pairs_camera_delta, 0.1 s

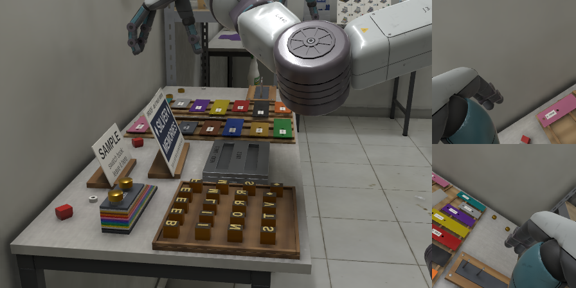R 255 -396 1579, 0 94 34, -99 -5 13, 119, tips 21 -14 152, 30 130 154, 6 130 155. L -115 -231 1150, 0 94 34, 99 5 -14, 119, tips 22 14 152, 30 -130 154, 6 -130 154. Base. Camera 415, 0 -94 -34

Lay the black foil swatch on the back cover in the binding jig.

R: position x=-4 y=+4 z=-1 rotation rx=+0.4 ry=-1.9 rz=+0.9 | L: position x=+0 y=+0 z=+0 | base forward=+0 left=+0 turn_left=+0.0
